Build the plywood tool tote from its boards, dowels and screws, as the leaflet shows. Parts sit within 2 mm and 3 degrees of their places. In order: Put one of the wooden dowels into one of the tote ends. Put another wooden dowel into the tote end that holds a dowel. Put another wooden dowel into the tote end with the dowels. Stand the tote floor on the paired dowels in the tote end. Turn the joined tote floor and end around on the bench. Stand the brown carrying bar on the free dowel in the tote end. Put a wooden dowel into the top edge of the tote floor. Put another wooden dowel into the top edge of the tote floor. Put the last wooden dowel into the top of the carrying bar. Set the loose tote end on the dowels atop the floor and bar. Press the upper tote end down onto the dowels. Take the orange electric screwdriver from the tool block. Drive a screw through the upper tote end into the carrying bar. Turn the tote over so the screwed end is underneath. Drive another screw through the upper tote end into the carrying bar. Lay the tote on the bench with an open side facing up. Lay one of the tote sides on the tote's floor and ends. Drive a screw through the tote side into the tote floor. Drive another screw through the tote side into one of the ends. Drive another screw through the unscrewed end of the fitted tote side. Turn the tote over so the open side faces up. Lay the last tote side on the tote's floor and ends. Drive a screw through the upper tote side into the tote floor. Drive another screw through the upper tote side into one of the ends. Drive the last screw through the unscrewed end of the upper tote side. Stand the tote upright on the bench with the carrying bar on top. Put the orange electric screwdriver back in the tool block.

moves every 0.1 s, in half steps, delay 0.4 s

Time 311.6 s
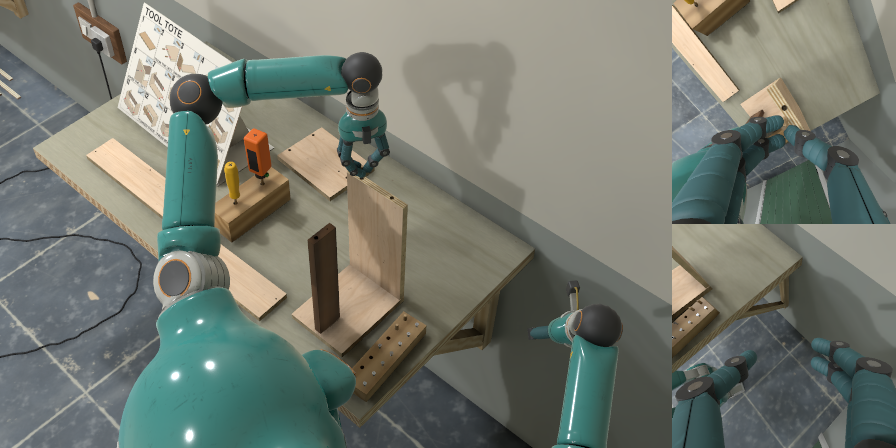C549 R597849484495585552600501508060t500461646i512538647m488538647e573817386 L508812558499600500598501519000t500509645i512492647m488495646e434763554

L500506506502500502500
L500502504502500502500
hold
L500500500
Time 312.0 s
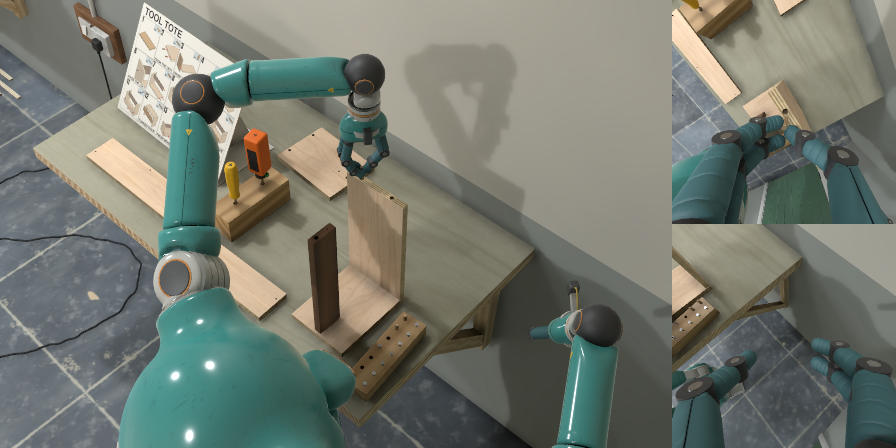C549 R597849484495585552600501508060t500461646i512538647m488538647e573817386 L507814559496600502598504519000t500509645i512492647m488495646e435763554

hold
hold
hold
L500500502
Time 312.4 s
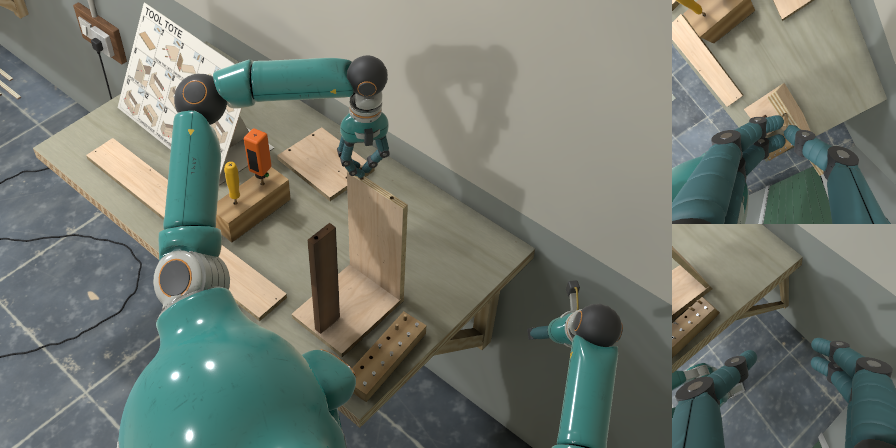C549 R597849484495585552600501508060t500461646i512538647m488538647e573817386 L507814560495600503598504519000t500509645i512492647m488495646e436763554

L500502504
hold
L500504502
L500506502
L500506500
L500506498
L500506498
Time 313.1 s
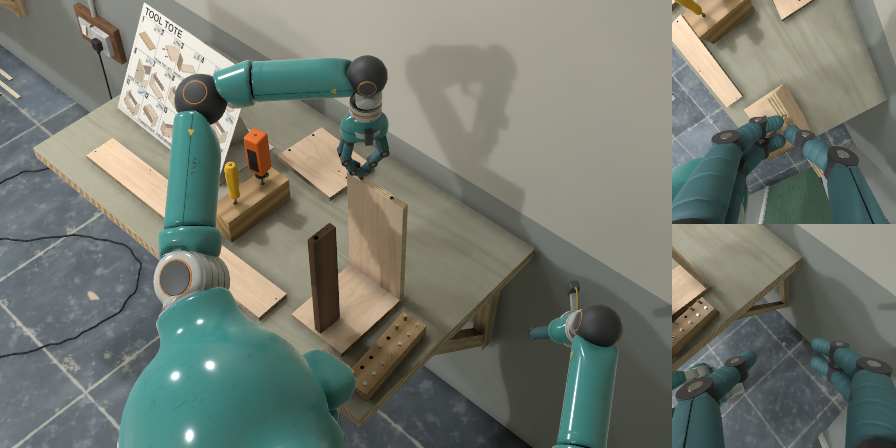C549 R597849484495585552600501508060t500461646i512538647m488538647e573817386 L507815560495600503598504519000t500509645i512492647m488495646e436763554

L500506498
L500504500
L500504500
hold
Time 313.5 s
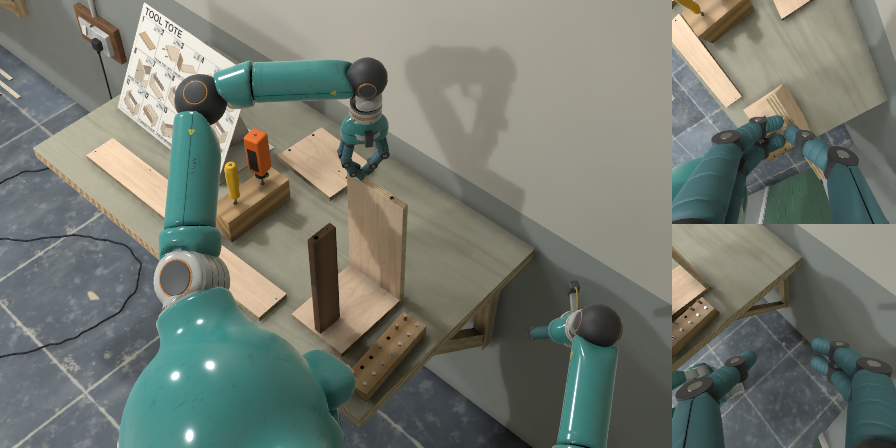C549 R597849484495585552600501508060t500461646i512538647m488538647e573817386 L507816560495600503598504519000t500509645i512492647m488495646e436764554

hold
hold
hold
L498502500
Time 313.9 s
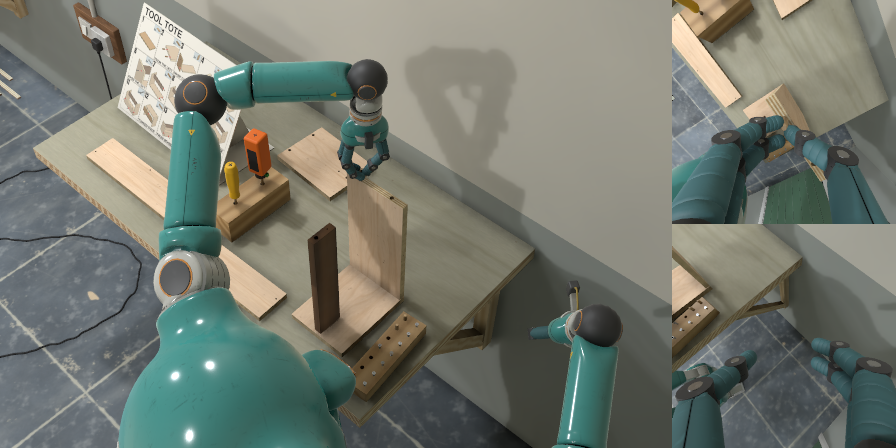C549 R597849484495585552600501508060t500461646i512538647m488538647e573817386 L507817560495600503598504519000t500509645i512492646m488495646e436764555

L500504500
L500504500
L500504500e500496498
Le496494496
L500504500
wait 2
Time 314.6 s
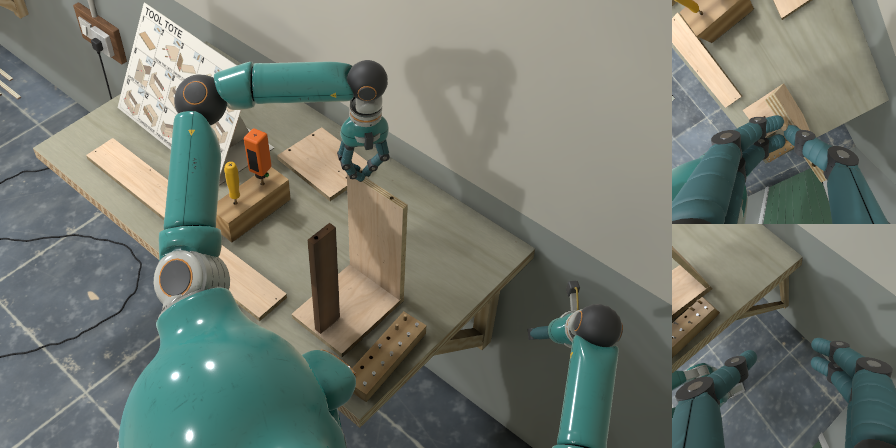C549 R597849484495585552600501508060t500461646i512538647m488538647e573817386 L507817560495600503598504519000t500509645i512492646m488495646e436764554

hold
Lt500497499i500504499
Lt500499500i500501500
Lt500501500i500499500m500499500
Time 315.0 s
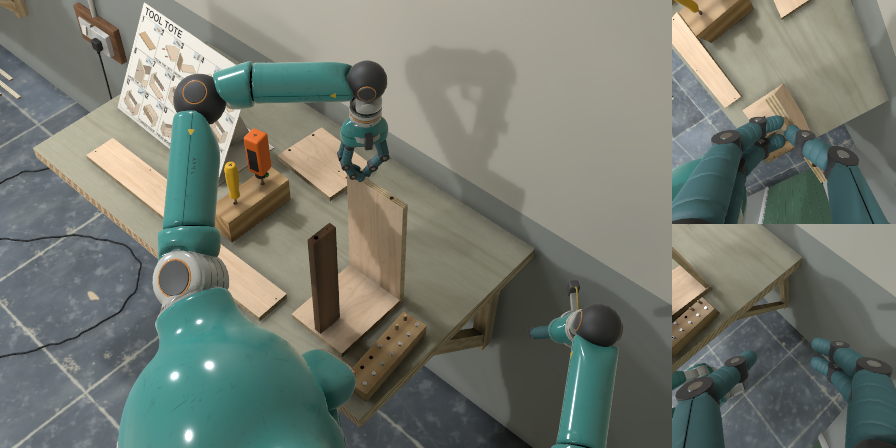C549 R597849483495585552600501508060t500461646i512538647m488538647e573817386 L507817560495600503598504519000t500509645i512492646m488495646e436763554

Lt500502500i500498500m500497500
Lt500504500i500497500m500496500
Lt500504500i500496500m500495500
Lt500507500i500494500m500491501
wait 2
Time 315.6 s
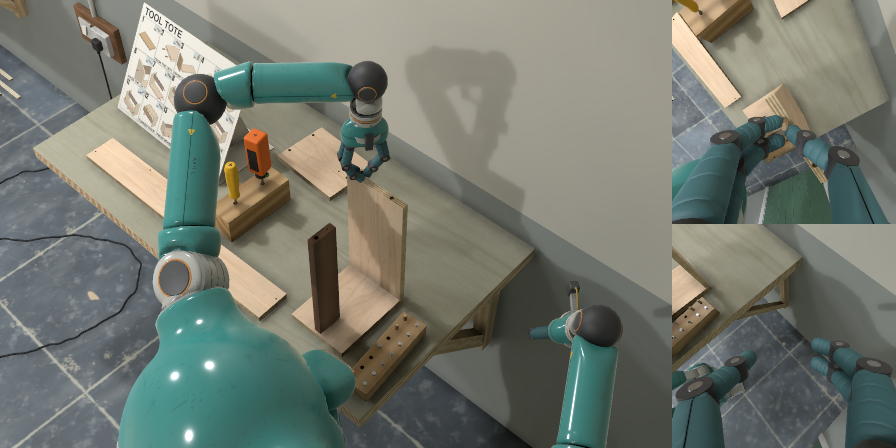C549 R597849484495585552600501508060t500461646i512538647m488538647e573817386 L507818560495600503598504519002t500510645i512490647m488493646e436763554

hold
hold
Lm500499500
L500498500
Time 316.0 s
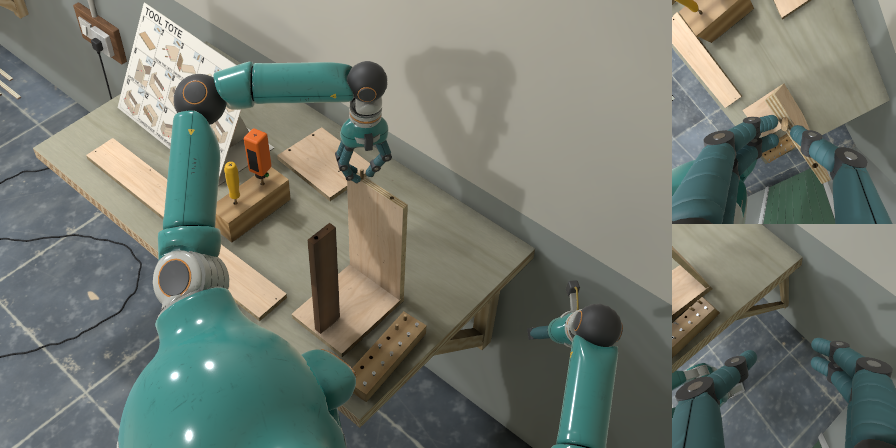C549 R597849484495585552600501508060t500461646i512538647m488538647e573817386 L507817560495600503598504519015t500517646i512484647m488485647e435763554

L500494500
L500490500
L502482498
L506474492
L519478474
L533488455500498500500
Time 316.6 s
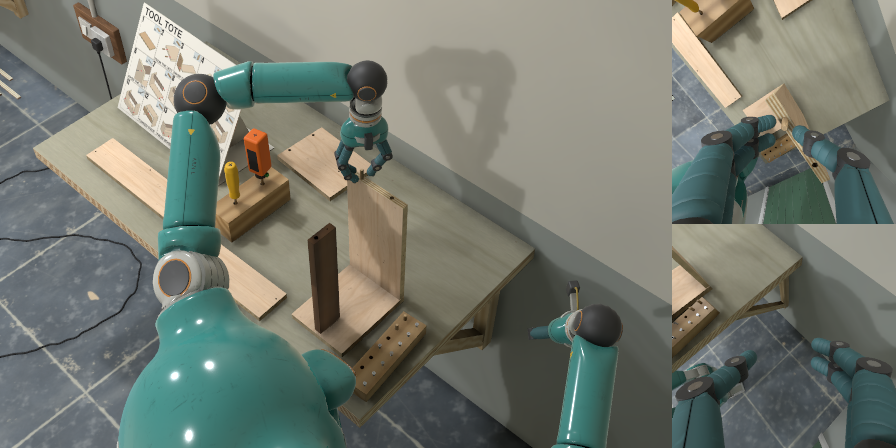C549 R597849484495585552600501508060t500461646i512538647m488538647e573817386 L507817560495600503598504519017t500518646i512483647m488483647e436763554

L553502431500496500500
L566514413e564482479
L572524404500496498500e571478471
L576526398500494498500
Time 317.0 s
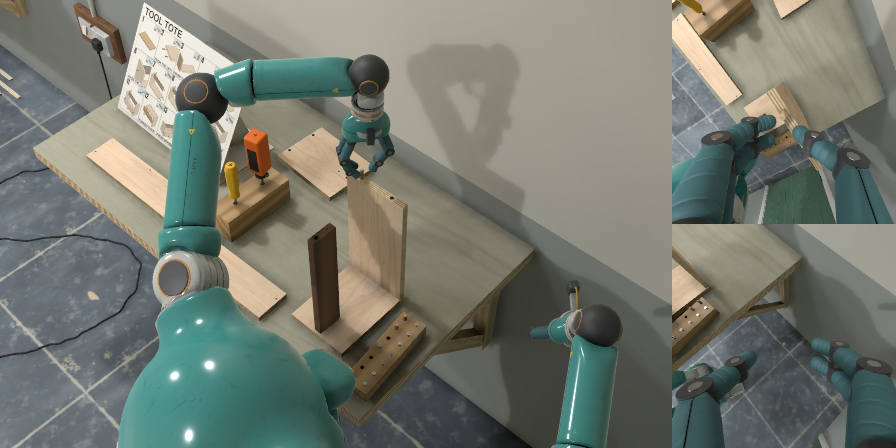C549 R597849484495585552600501508060t500461646i512538647m488538647e573817386 L510812556495600503598504519018t500518646i512483647m488483647e439761552

L576524398
L576526398498496498500
L576526400498496498500
L576528400498496498500e587500442
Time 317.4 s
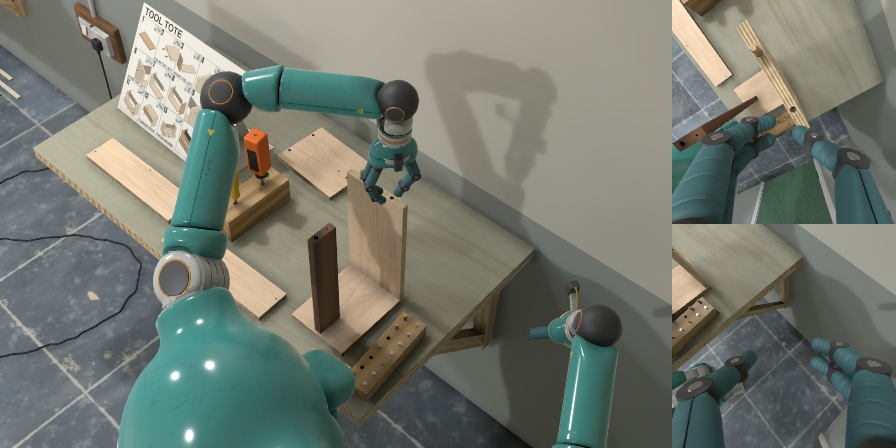C549 R597850484495585552600501508060t500461646i512538647m488538647e573818386 L524816538495600503597504522018t500518646i512483647m488483647e455757546

L570538403498494498500
L562550409500492498500
L550570419498492498500
L537584429498490496500
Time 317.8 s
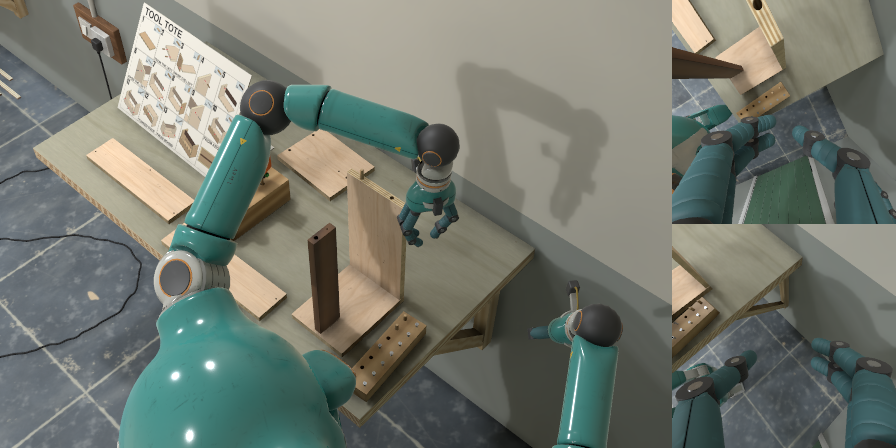C549 R597849484495585552600501508060t500461646i512538647m488538647e573817386 L540821516496600502597504525018t500518646i512483647m488483647e474756535

L515592452498490496500
L494592478500490496500
L468588515500492498500e493516524
L445580543498492498500
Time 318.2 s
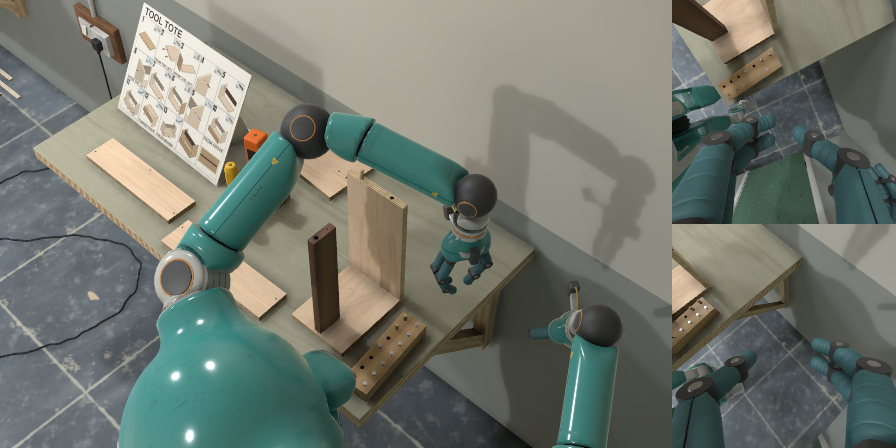C549 R597849483495585552600501508060t500461646i512538647m488538647e573817386 L553834497496600501595503530018t500518646i512483647m488483647e489762525

L429574561498492498500
L423572570498494498500
L424572574500494498500
L425570570500494500500
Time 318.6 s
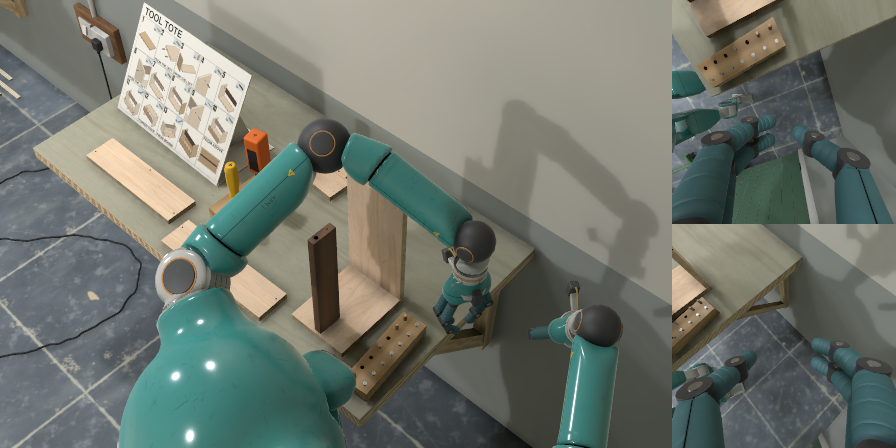C549 R597849483495585552600501508060t500461646i512538647m488538647e573817386 L549853494498600501593501537018t500518646i512483647m488483647e489766529

L439566557500496500500
L453562543e479520526
L473554527500498500500e496518512
L488544512
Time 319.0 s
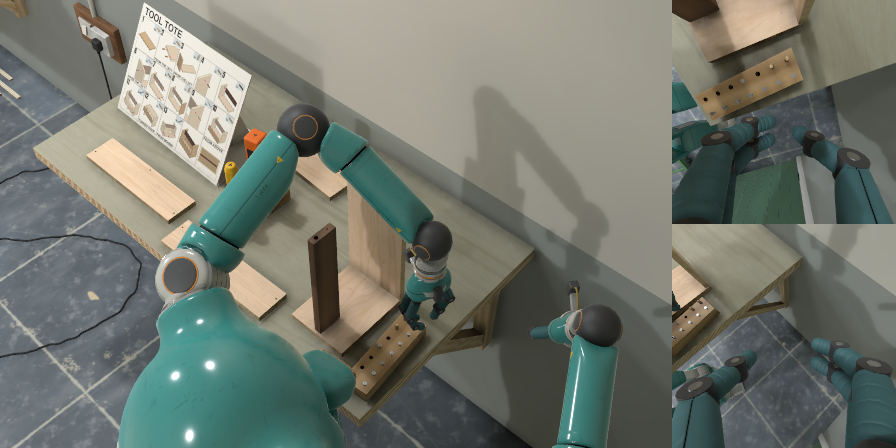C549 R597849484495585552600501508060t500461646i512538647m488538647e573817386 L533869509500600500591500542018t500518646i512483647m488483647e478770543

L498532504
L500520502
hold
hold
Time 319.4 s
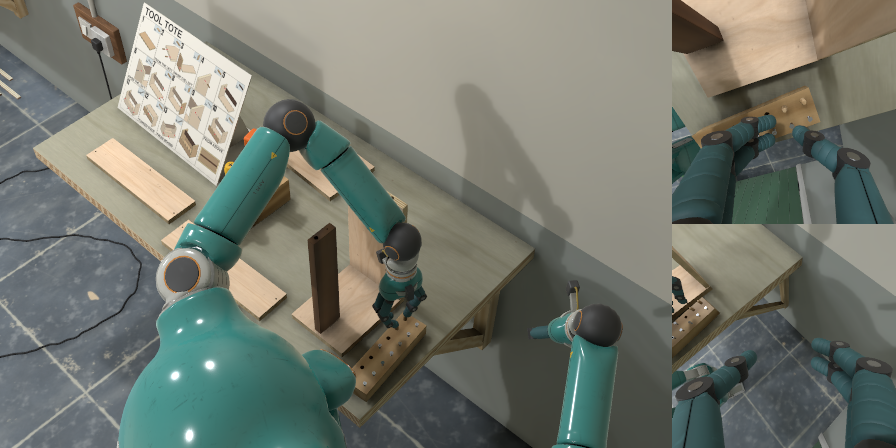C549 R597849484495585552600501508060t500461646i512538647m488538647e573817386 L524881517500600500590500544018t500518646i512483647m488483647e476774547

hold
hold
hold
L500502500
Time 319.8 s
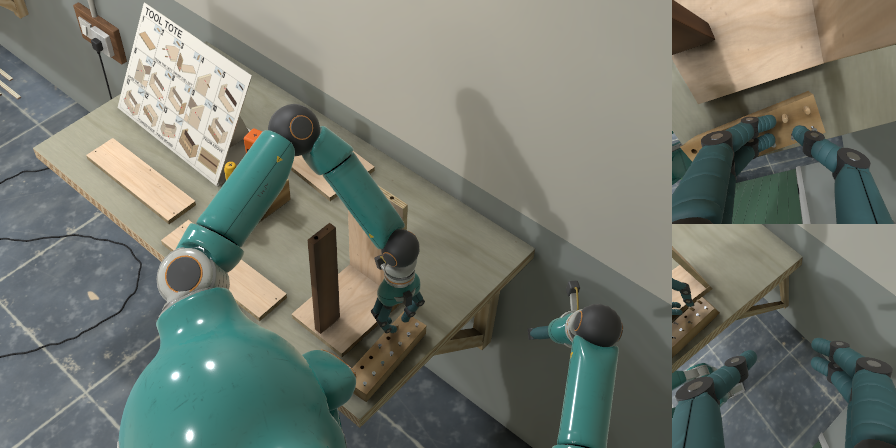C549 R597849484495585552600501508060t500461646i512538647m488538647e573817386 L524885518500600500590500544018t500518646i512483647m488483647e477776547

L500504500
L500510500
L500514500
L500516500
L502518500
L502518500
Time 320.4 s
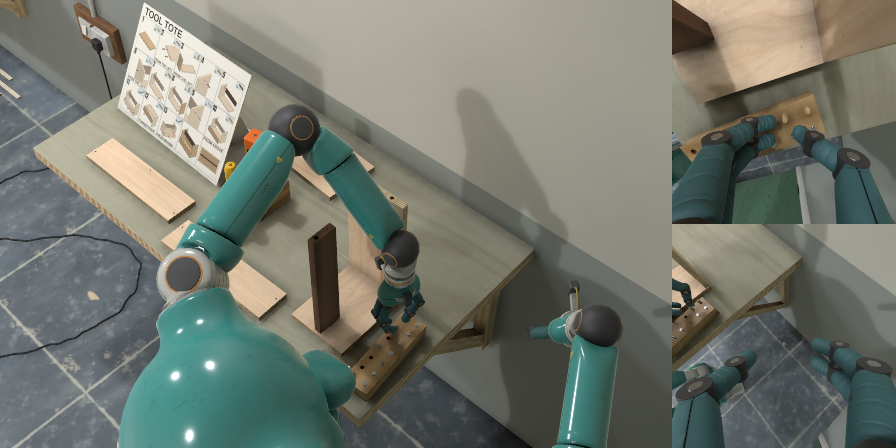C549 R597849484495585552600501508060t500461646i512538647m488538647e573817386 L524886518500600500590500544018t500518646i512483647m488483647e477776547

L500514500
L500510500
L500506500
hold
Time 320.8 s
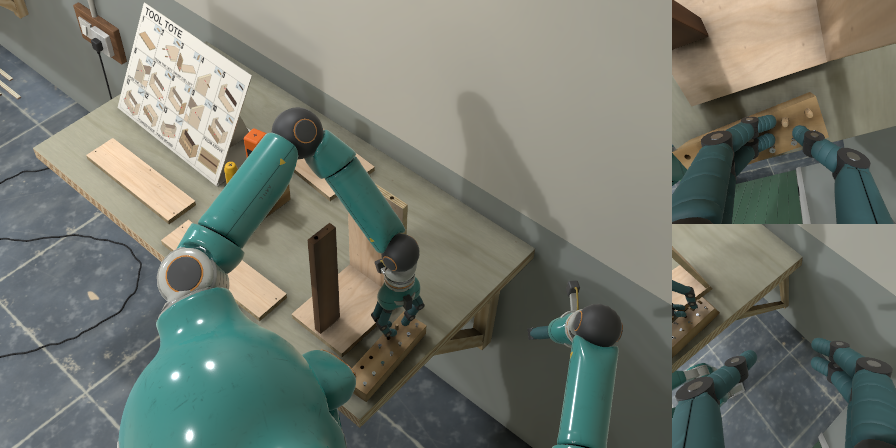C549 R597849484495585552600501508060t500461646i512538647m488538647e573817386 L524889518500600500590500543018t500518646i512483647m488483647e479779546

hold
Li500499500
Lt500496500i500504500m500504500
Lt500495500i500505500m500505500
